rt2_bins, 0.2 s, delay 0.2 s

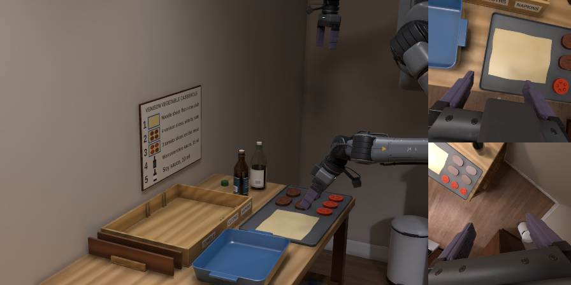R 446 -300 564, 6 2 -100, 71 -70 3, 94. L 295 315 140, 48 -1 -88, -2 -100 0, 94. Base. Camera -175 1927 790, 43 -86 -27, -89 -45 0

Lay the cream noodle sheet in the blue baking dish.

0 128 128 128 128 128 128 0 146 128 108 128 128 128 109 128 128 128
